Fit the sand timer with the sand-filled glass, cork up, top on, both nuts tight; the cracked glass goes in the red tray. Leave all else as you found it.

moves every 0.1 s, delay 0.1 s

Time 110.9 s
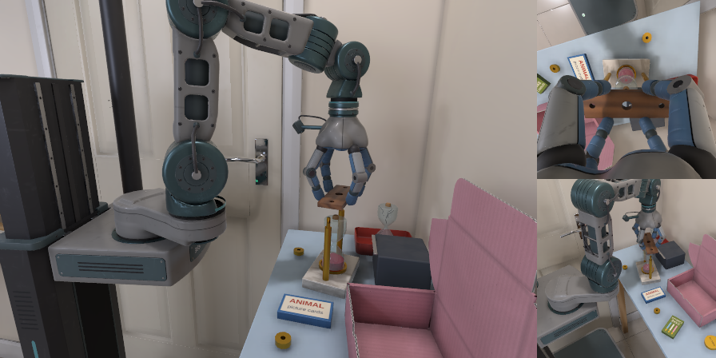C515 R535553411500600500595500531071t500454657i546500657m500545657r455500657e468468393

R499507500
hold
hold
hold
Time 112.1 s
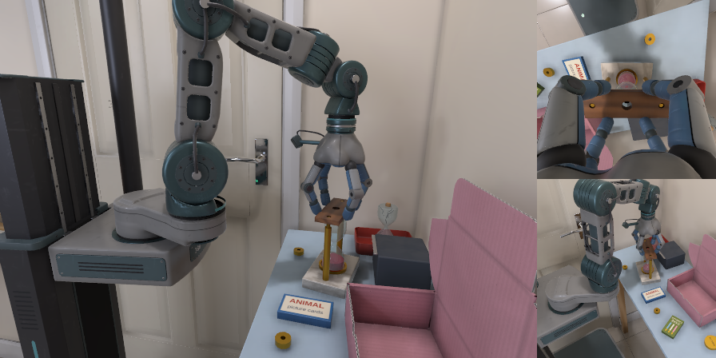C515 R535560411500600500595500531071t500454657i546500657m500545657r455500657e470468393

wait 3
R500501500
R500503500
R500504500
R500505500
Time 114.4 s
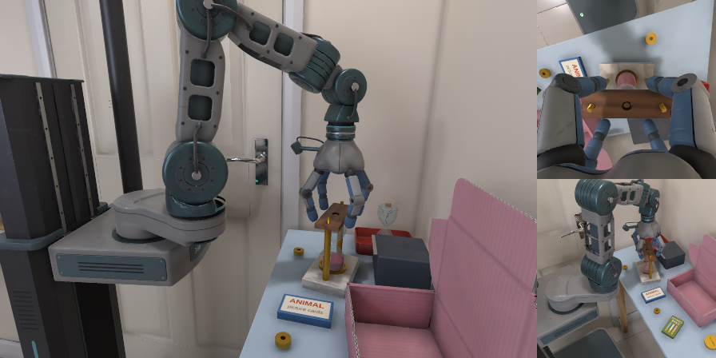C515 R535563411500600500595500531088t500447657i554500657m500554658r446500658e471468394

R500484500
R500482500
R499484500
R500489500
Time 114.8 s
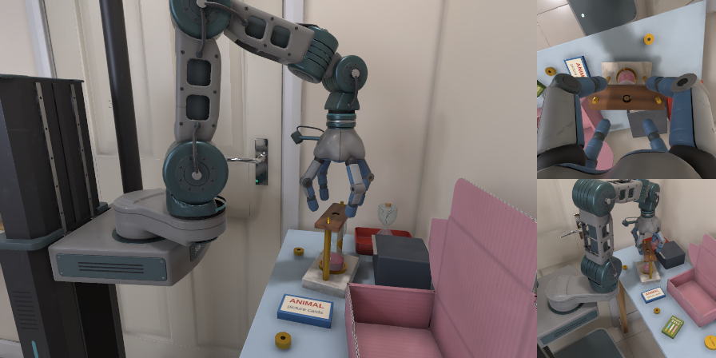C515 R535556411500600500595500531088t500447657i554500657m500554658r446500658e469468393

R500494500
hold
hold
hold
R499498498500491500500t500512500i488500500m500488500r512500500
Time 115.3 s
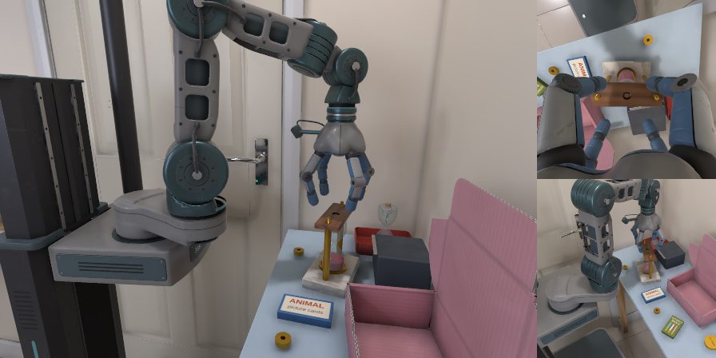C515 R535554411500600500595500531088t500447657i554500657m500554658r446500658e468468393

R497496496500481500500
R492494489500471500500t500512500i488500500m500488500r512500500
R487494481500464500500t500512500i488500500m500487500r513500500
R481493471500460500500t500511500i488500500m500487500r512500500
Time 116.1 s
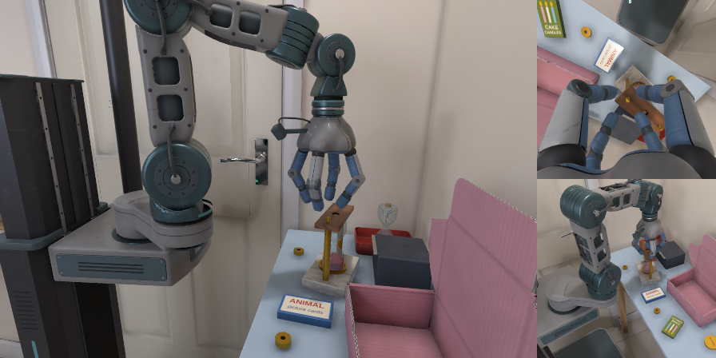C515 R524551395501600500540500592046t500467656i533500657m500532657r468500657e454468384

R474519456499470501500t500505499i492500498m500491498r508500498
R477526458499474500500t500500501i501500501m500501501r499500501
R478530461499478500500t500501500i500500501m500499500r501500500
R480535464500481500500t500497501i505500502m500505502r495500502
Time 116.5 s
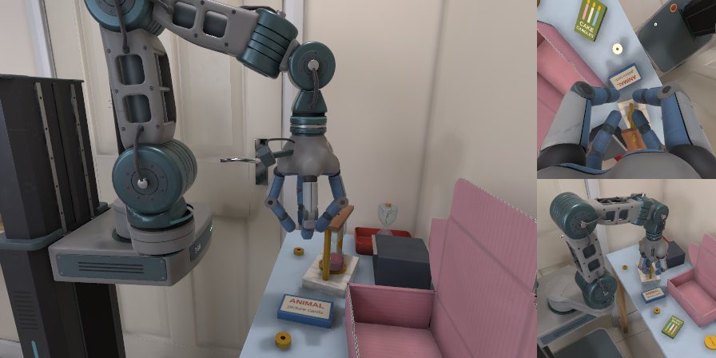C515 R511560374500600500492500600036t500471657i527500656m500526656r473500656e445468379

R483539467500483500500
R487543474499486500500i502500501
R490544481499489499500
R494539489499493499500e521504487
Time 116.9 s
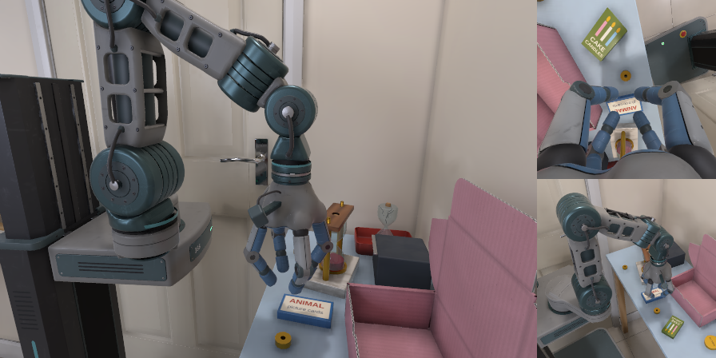C515 R505577362499600501470499595041t500470657i530500657m500530657r470500657e451468374

R497533494499496499500e519506488
R499524498e516506492
R500516500e511504496
R501507501e505502499
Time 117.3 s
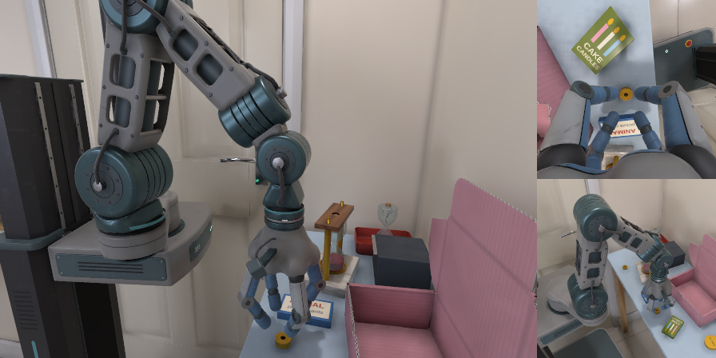C515 R503590359500600500464500593041t500469657i530500658m500530657r470500657e458470370

R500502501500500500500
hold
hold
hold
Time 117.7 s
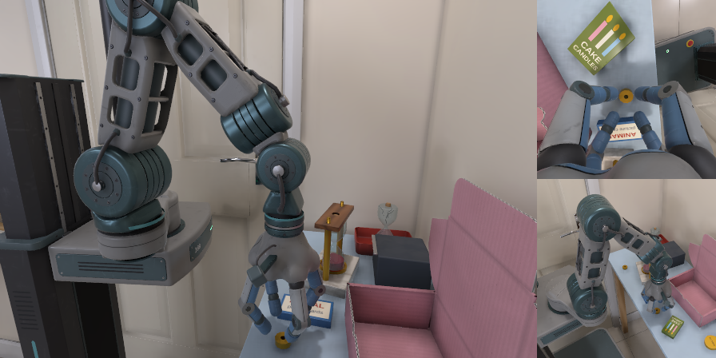C515 R503591359500600500464500593041t500469657i530500658m500530657r470500657e458471370

R500504499
R500509499
R500514499
R500516500
R500514500e508507496
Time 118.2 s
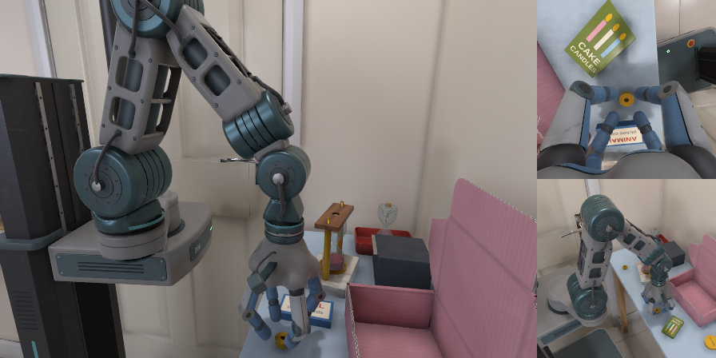C515 R503595359500600500464500593041t500469657i530500658m500530657r470500657e463472369

R500510500
hold
R500501500
hold
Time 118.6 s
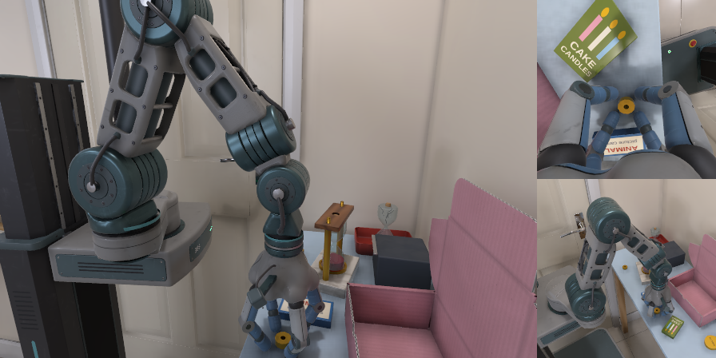C515 R503599359500600500464500593041t500469657i530500658m500530657r470500657e464474368

hold
Rt500504500i495500500m500495500r505500500
hold
Rt500504500i495500500
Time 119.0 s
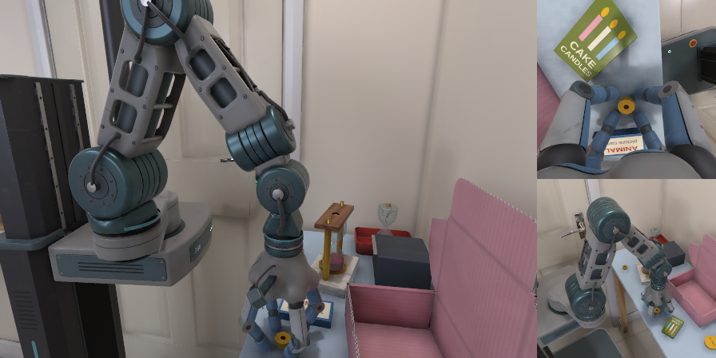C515 R503599359500600500464500593037t500471657i528500658m500528657r472500657e464474368

Rt500504500i495500500m500495500r505500500
Rt500504500i495500500m500495500r505500500
Rt500504500i495500500r505500500
Rt500504500i495500500m500495500r505500500
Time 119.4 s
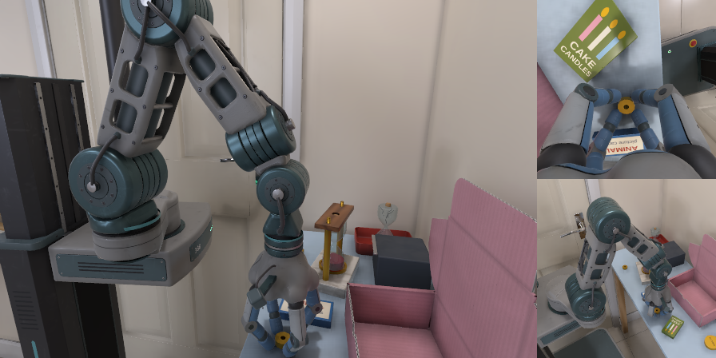C515 R503599359500600500464500593027t500476657i523500658m500522657r477500658e464474368

Rt500504500i499500500m500499500r500500499
Rt500502499i495500498m500496498r505500498
Rt500505497i489500495m500490495r511500495
Rt500509495i484500492m500484492r516500492
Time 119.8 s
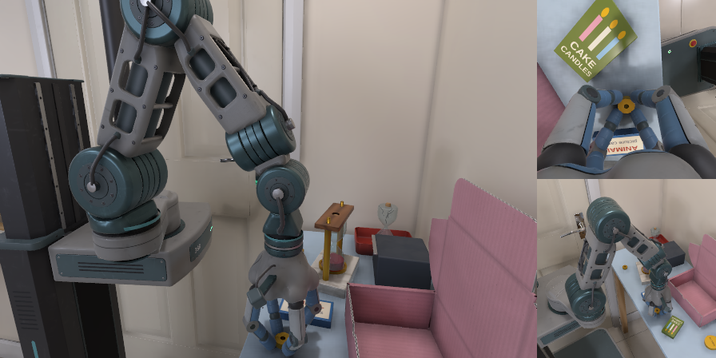C515 R503599359500600500464500593024t500478657i521500658m500521658r478500657e464474368

Ri484500492
R500498500
R500494500
R500491500
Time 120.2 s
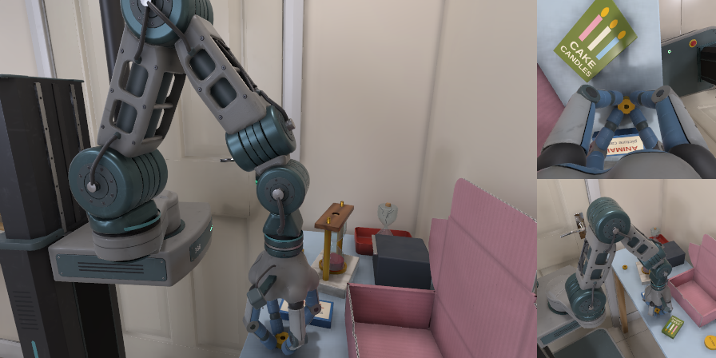C515 R503598359500600500464500593021t500479656i520500657m500520657r480500657e463473369

R500490500
R500492500
hold
hold
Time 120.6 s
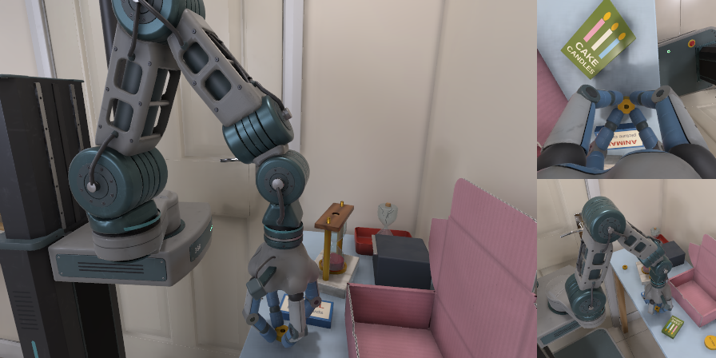C515 R503595359500600500464500593021t500479656i520500657m500520657r480500657e460472369

hold
R500494500500499500500
R501486501500498500500
R502475503500497500500
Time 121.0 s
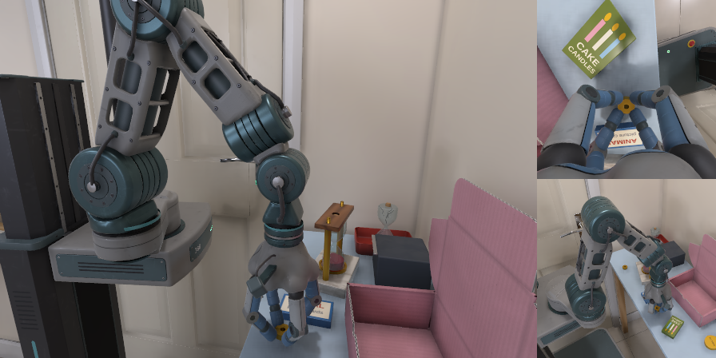C515 R503594359500600500464500593021t500479656i520500657m500520657r480500657e460472369

R504467507500495500500
R508460513500495500500
R512456519500495501500
R516455525500495501500
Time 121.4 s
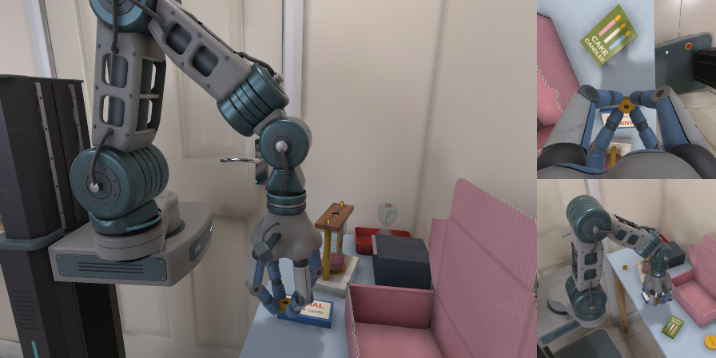C515 R506578363501600500458500591021t500479656i520500657m500520657r480500657e448469374

R519457530500493500500
R522461535500487500500
R524465539501479501500
R527471542501469501500
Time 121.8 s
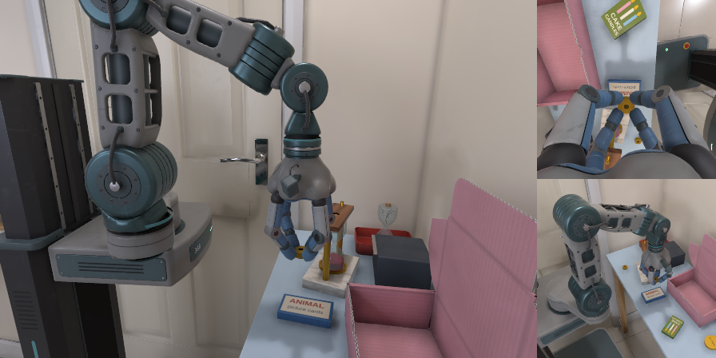C515 R514561376501600499445501583021t500479656i520500657m500520657r480500657e447468377

R527477543500462501500
R525483540500458500500
R522487534500457500500
R516492525500459500500
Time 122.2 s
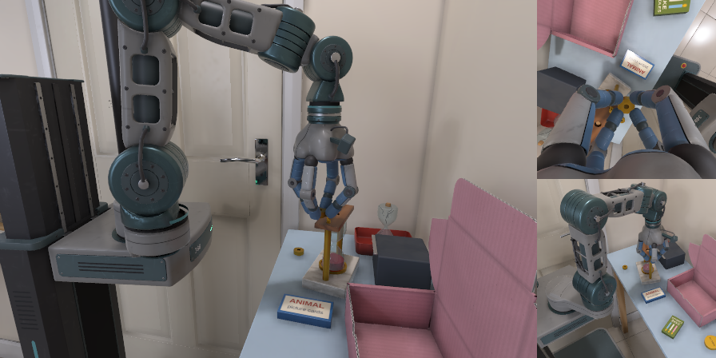C515 R524552393500600500409500542021t500479656i520500657m500520657r480500657e457468381

R511498517500463500500
R505505508501477500500
R501509502501491500500
R500508499
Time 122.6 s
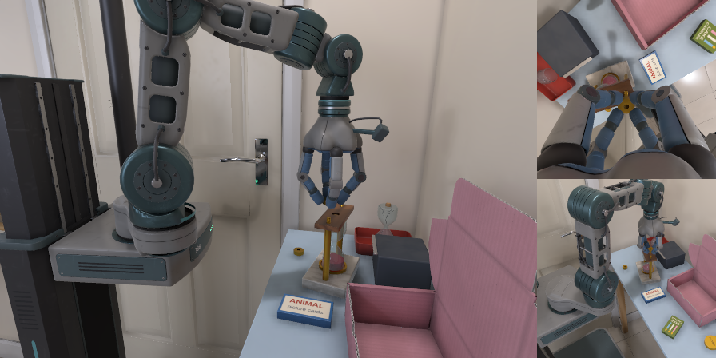C515 R528551399500600500400500501021t500479656i520500657m500520657r480500657e460468382

R500503500
hold
hold
hold
R500504500
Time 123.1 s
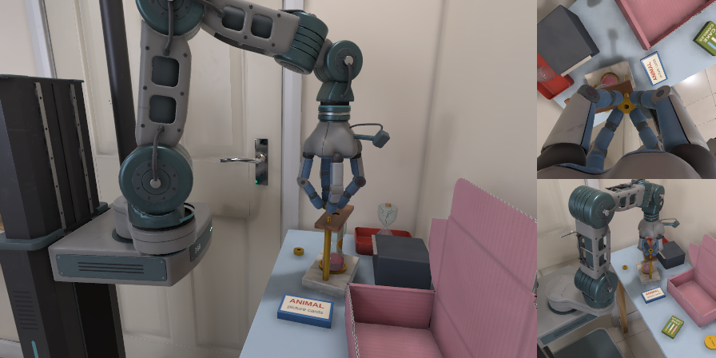C515 R528553399500600500400500499021t500479656i520500657m500520657r480500657e461469382

R500508499
R500509499
R500507500t500507497i484501492r514501494
R500506500
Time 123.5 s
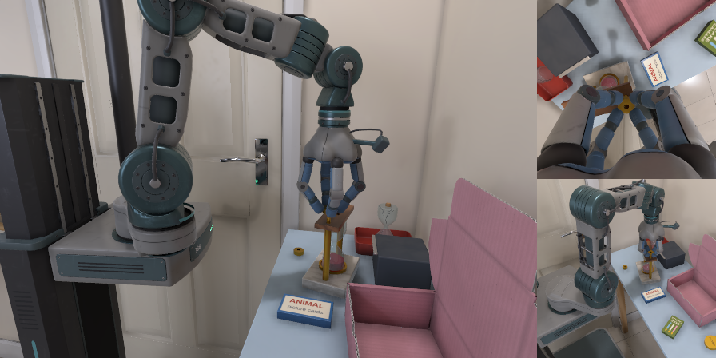C515 R528556398500600500400500500021t500479656i520500657m500520657r480500657e462469382

R499507500
R499507500
R500506500
hold
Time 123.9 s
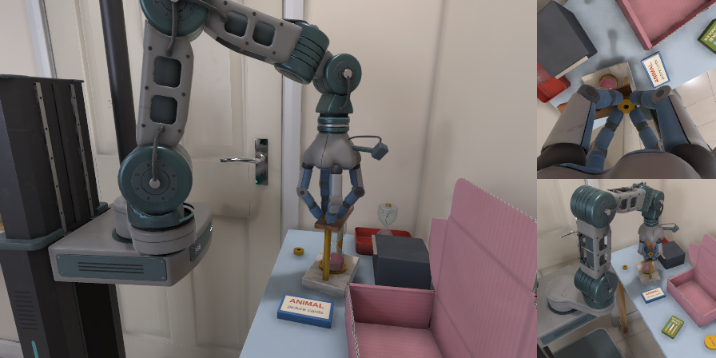C515 R528559398500600500400500500021t500479656i520500657m500520657r479500657e463469383

hold
R500501500500514500500
R500501500500529500500
R500500500500544500500
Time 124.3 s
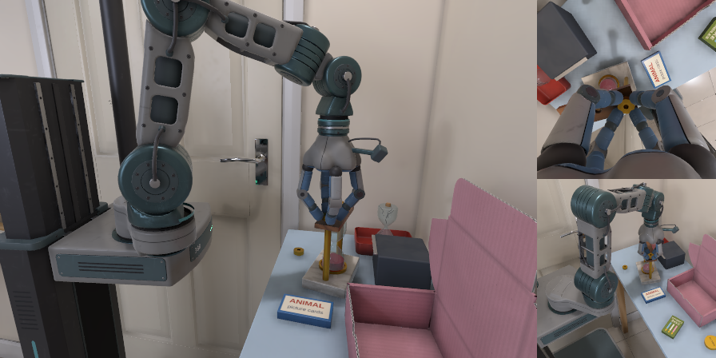C515 R528559398500600500400500507021t500479656i520500657m500520657r479500657e463469383

R500501500500554500500
R500501500500559500500
R500500500500561500500e501500499
R500501499500561500500
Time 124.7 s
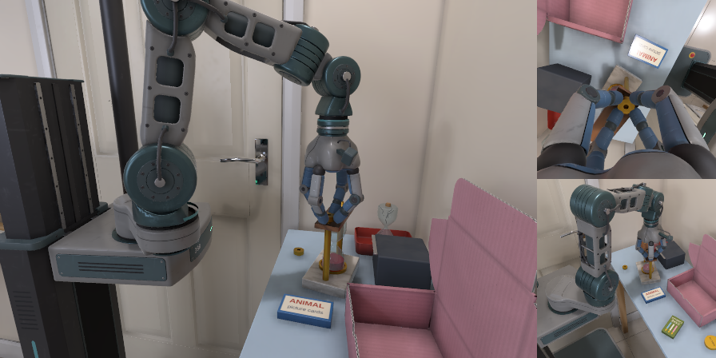C515 R528559399500600500438500579021t500479656i520500657m500520657r479500657e462469383

R500501499500560500500
R500501499500560501500
R500500499500561501500
R500501499500561500500
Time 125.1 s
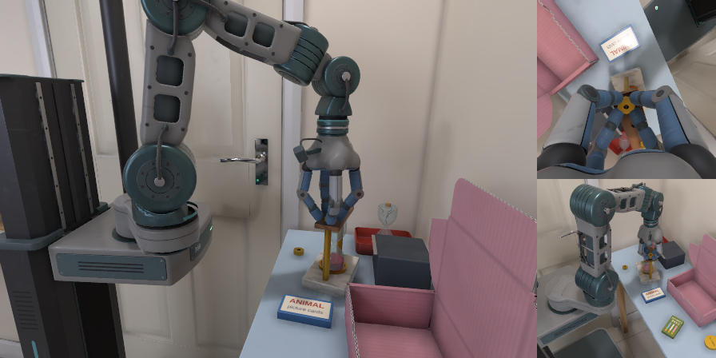C515 R528559399500600500521500598021t500479656i520500657m500520657r479500657e462468384

R500501499500561500500
R500500499500560500500
R500501499500560500500
R499501499501561500500e500500499
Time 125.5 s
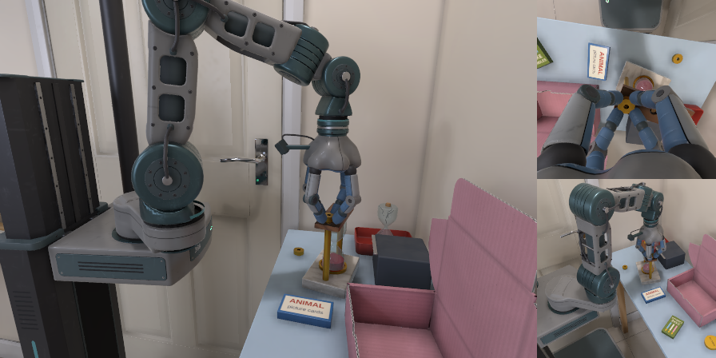C515 R528559399500600500583500555021t500479656i520500657m500520657r480500657e462468384

R499501499501561500500
R499500499501560501500
R499501499500560501500
R499501499500560500500
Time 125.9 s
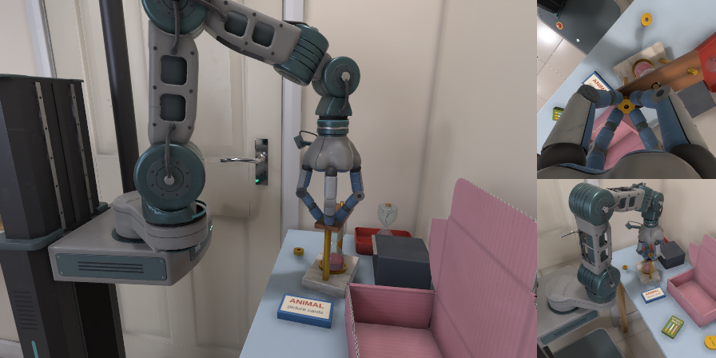C515 R528559399500600500592500461021t500479656i520500657m500520657r480500657e462468385

R499500499500561500500
R499501500500561500500
R499501500500560500500e500500502
R499500500500560500500
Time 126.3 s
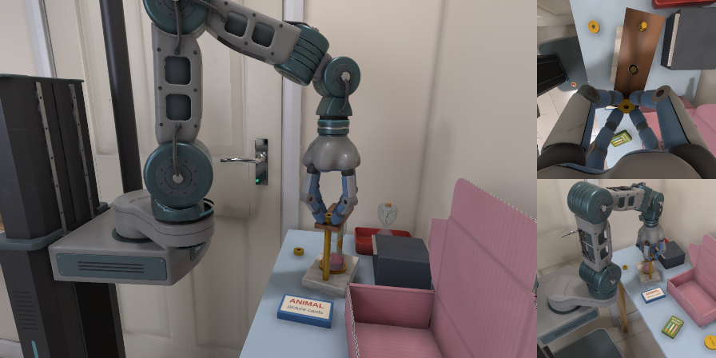C515 R528559398500600500528500404021t500479656i520500657m500520657r480500657e462468387

R499500499501560500500
R499501500501560500500
R499501500500560500500
R500501500500561500500
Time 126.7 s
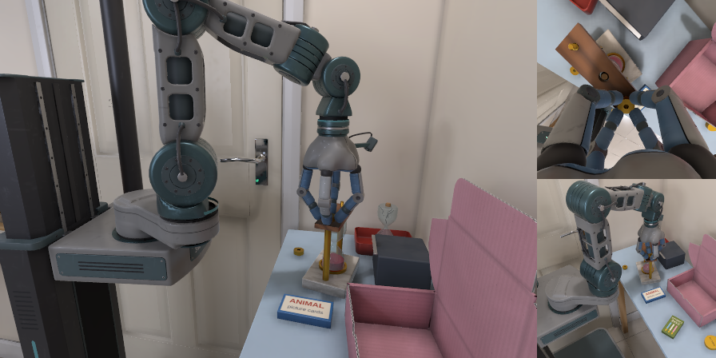C515 R528559398500600500454501411021t500479657i520500657m500520657r480500657e462467388

R500500500500558500500e500501505
R500500500500544500500
R500500499500528500500e500501515
R500500499500520500500e499501531
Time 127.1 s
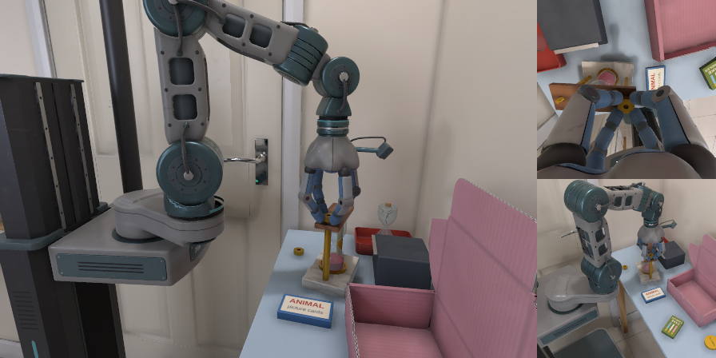C515 R528560398500600500403501474021t500479657i520500657m500520657r479500657e461468393

R500501500500519500500e500501541
R500501500499519500500e503502544
R500500500499518500500e506501545
R500500500499518500500e509500543
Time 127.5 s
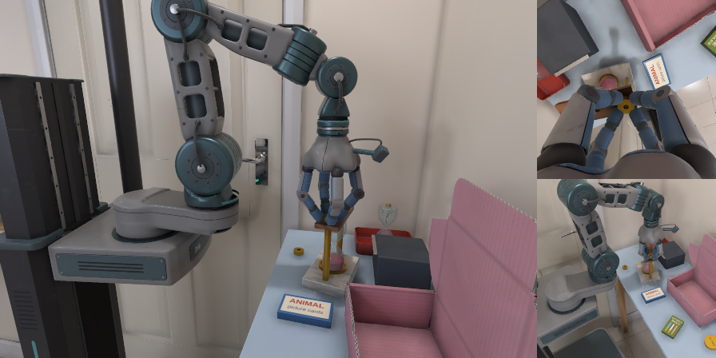C515 R528560398501600501400501498021t500479657i520500657m500520657r479500657e461468406

R500501500499517500500e512499540
R501500500499517500500e514499537
R501500500499516500500e516499536
R500501499500512500500e513500526
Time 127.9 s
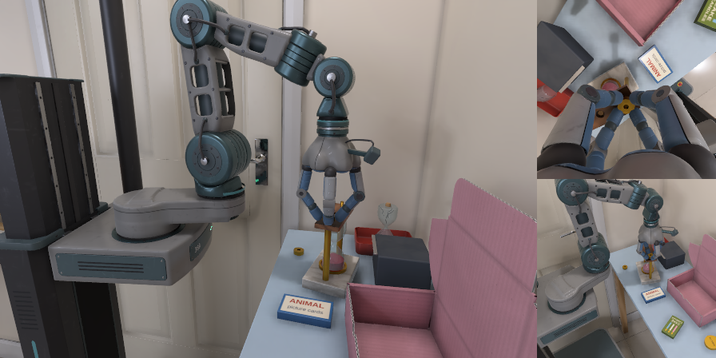C515 R528560399500600501404500527021t500479656i520500657m500520657r479500657e467468426

Ri485501492m499486493r515501492
hold
hold
Rt500505498i489500495m499490496r511500495
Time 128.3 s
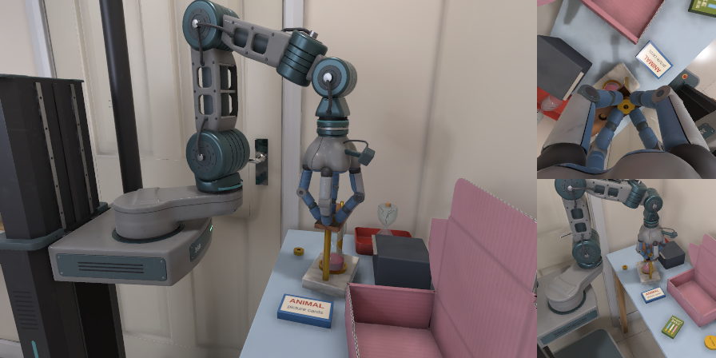C515 R528560398501600501406500534021t500479657i520500657m500520657r479500657e469468429

Rt500501500i497500499m500497499r503500499
Rt500499500i501500500m500501500r499500500
Rt500497500i503500500m500503500r497500500
Rt500495500i506500500m500506500r494500500
Rt500493500i508500500m500508500r493500500
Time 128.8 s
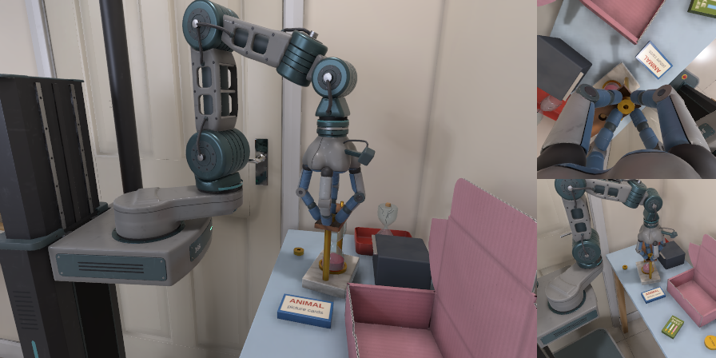C515 R528560398500600501406500534028t500476657i523500657m500523657r476500657e469468429

Rt500495500i506500500m500506500
Rr497500500
R500499500499497500500
R500499500499486500500
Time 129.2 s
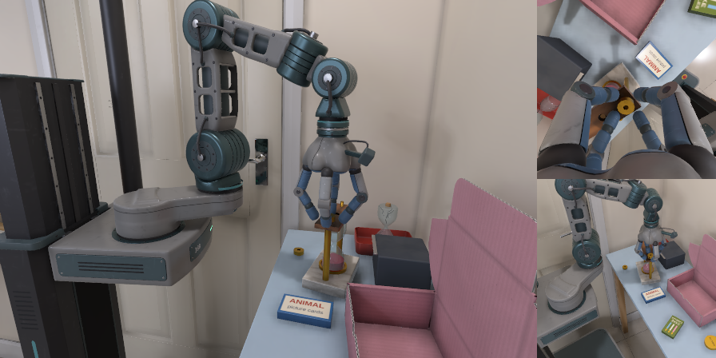C515 R528560398500600500405500532039t500471657i529500657m500529657r471500657e469468429

R500500500500471500500
R500500500500456500500
R500500500500446500500
R500500500500441500500
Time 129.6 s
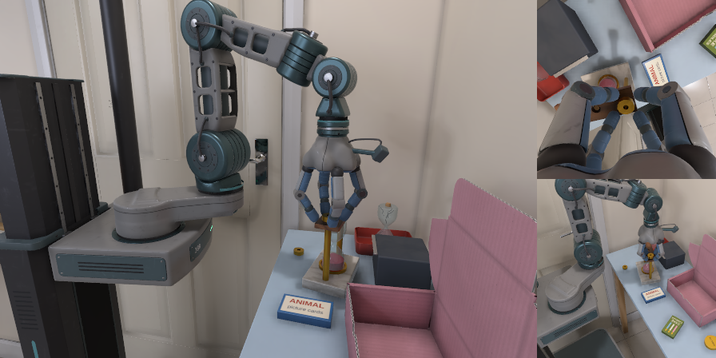C515 R528560398501600500403500475039t500471657i529500657m500529657r471500657e467468427

R500500500500440500500
R500500500500440500500
R500500500500440500500
R500500500500439500500
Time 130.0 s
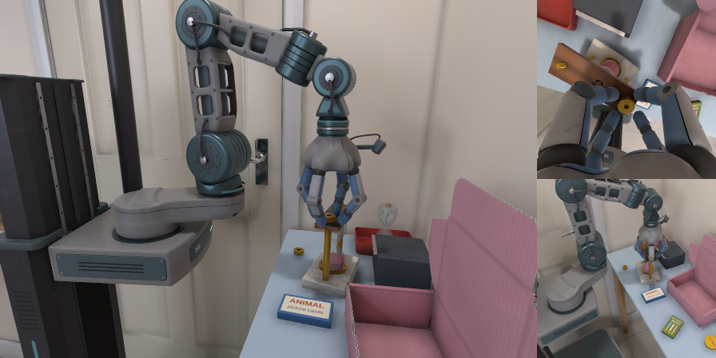C515 R528560399500600500457500410039t500471657i529500657m500529657r471500657e466468424

R500500499500439500500
R500500500500440500500
R500500500500440500500
R500500500500440500500
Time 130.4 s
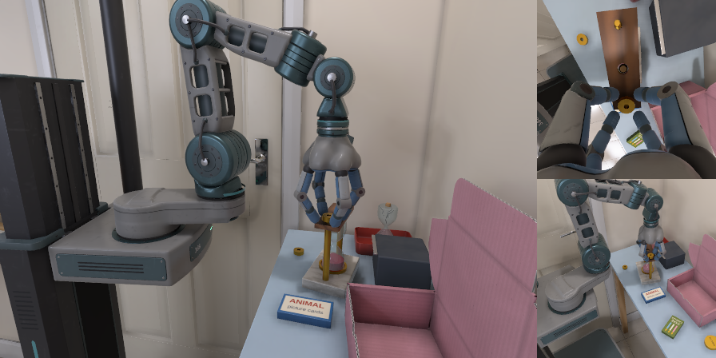C515 R528560399501600500533500405039t500471657i529500657m500529657r471500657e464468420

R500500500500440500500
R500500500500440500500
R500500500500440500500
R500500500500440500500
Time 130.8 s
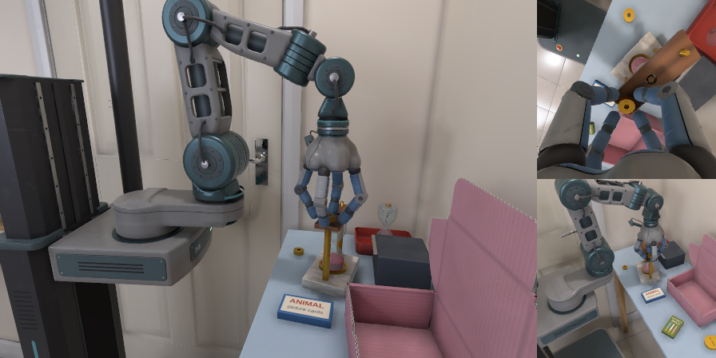C515 R528560398501600500597500475039t500471657i529500657m500529657r471500657e462468413

R500500500500440500500
R500500500500440500500
R500500500499440500500
R500500500499440500500
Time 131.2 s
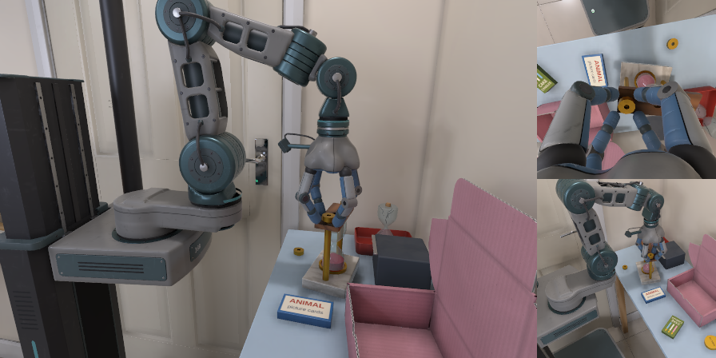C515 R528560398500600500587500550039t500471657i529500657m500529657r471500657e462468408

R500500500500440500500
R500500499500440500500
R500500499500440500500
R500500500500440500500
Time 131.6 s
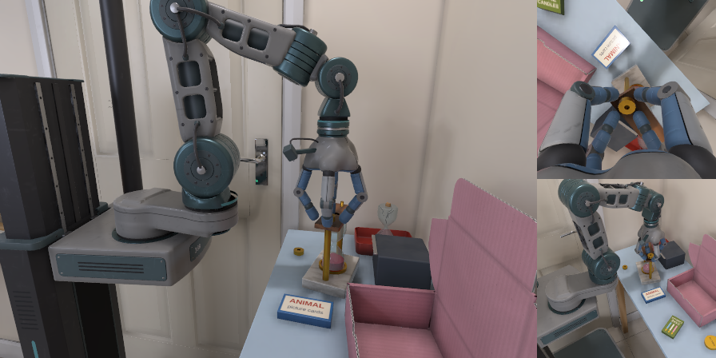C515 R528560398500600500506500600039t500471657i529500657m500529657r471500657e461468400

R500500500500440500500
R500500500500440500500
R500500500500440500500
R500500500500440500500
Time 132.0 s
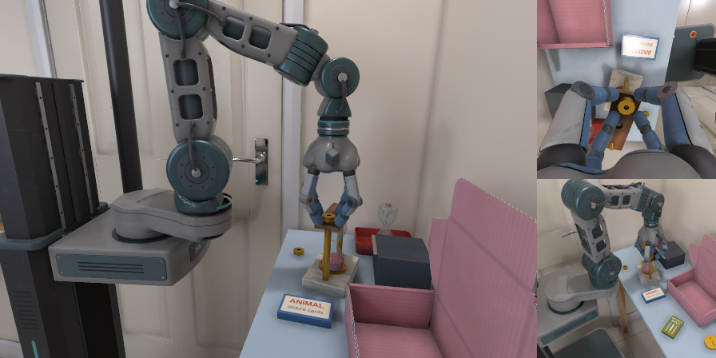C515 R528560398500600500427500569039t500471657i529500657m500529657r471500657e462468394

R500500500500443500500
R500500500500452500500
R500499500500465499500
R500499500500481499500e499500493
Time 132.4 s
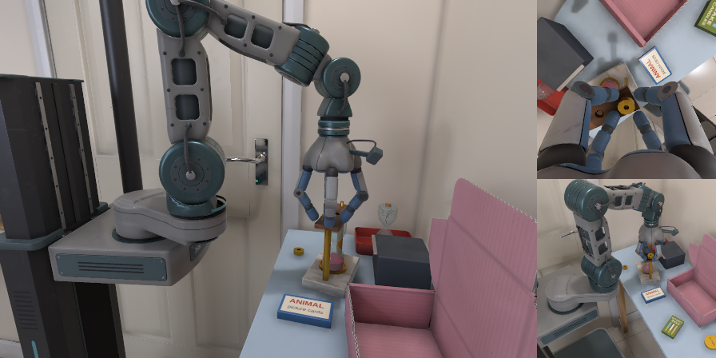C515 R528560398500600500400500506039t500471657i529500657m500529657r471500657e462468391

hold
hold
hold
Ri499500500r501500500
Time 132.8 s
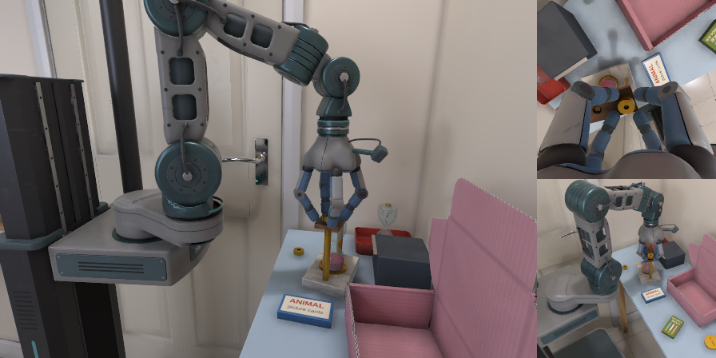C515 R528560398500600500400500500039t500471657i529500657m500529657r471500657e462468390

Rt500503500i495500500m500496500r505500500
hold
Rt500504500i495500500m500496500r505500500
Rt500504500i495500500m500496500r505500500
Ri495500500m500496500r505500500
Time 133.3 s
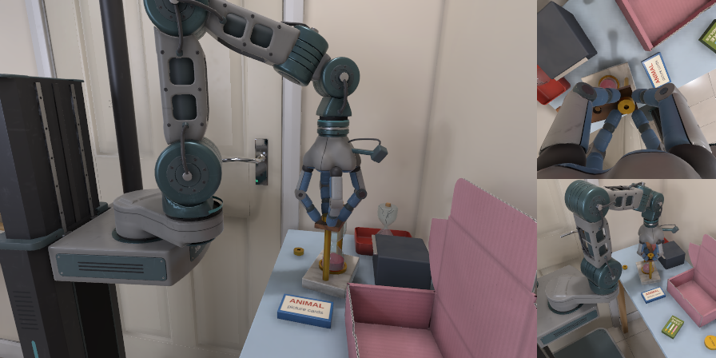C515 R528560398500600500400500500032t500474657i524500657m500526657r475500657e462468390

Rt500504500i495500500m500496500r505500500
Rt500504501i495500500m500496500r501500500
Ri501500500m500495501r500500499
Rt500499500i498500499m500499500r503500499
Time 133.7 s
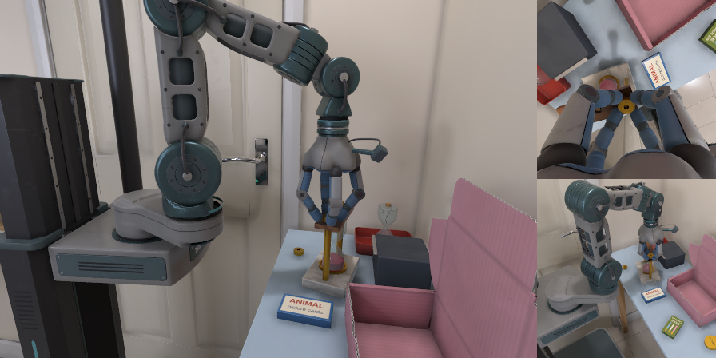C515 R528560398500600500400500500024t500479658i521500658m500522658r478500658e462468390

R500501500t500504497i490500495m500492496r511500495
Rt500509495i483500492m500486492r517500492
Rt500508496i485500493m500487493r515500493
R500500500500508500500i486500494m500488494r514500494
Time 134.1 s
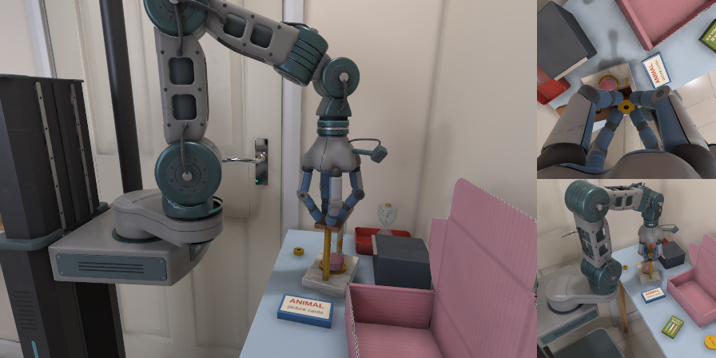C515 R528560398500600500400500500021t500480656i520500657m500520657r479500657e462468390

R500500500500521500500
R500500500500537500500
R500500500500550500500i486500493m500487494r515500493
R500500500500558500500t500508496i484500492m500485493r517500492
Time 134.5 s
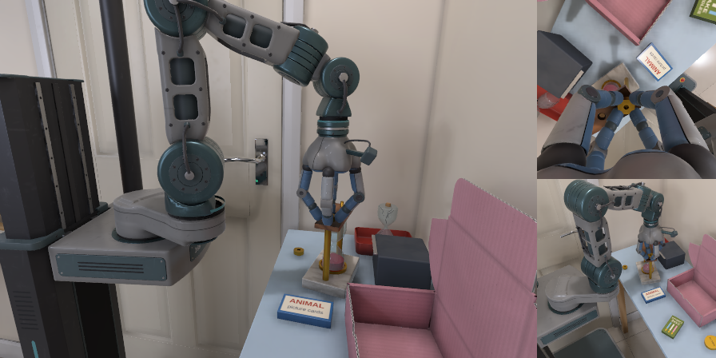C515 R528560398500600500412500547021t500480656i519500657m500520657r480500657e461468392

R500500500500560500500t500509496i482500491m500484492r518500491
R500500500500560500500t500510496m500483491r519500491
R501500500500560500500
R501500500500561500500
